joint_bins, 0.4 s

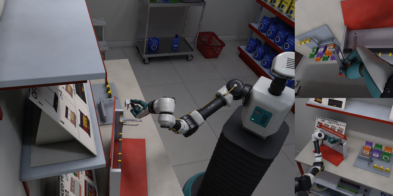R joints 55 21 85 -41 -110 -118, 469 -549 319, -8 -100 0, 23 -2 -97, 0, tips 15 40 124, 16 54 125, 7 44 63, -10 42 56, -22 41 51. Torso joints 316. Base. Camera 1289 66 1226, -64 -41 -65, -61 79 10

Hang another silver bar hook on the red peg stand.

128 127 128 127 128 128 0 128 128 128 128 128 128 128 128 128 128 128 128 128 128 128 128 128 128 128
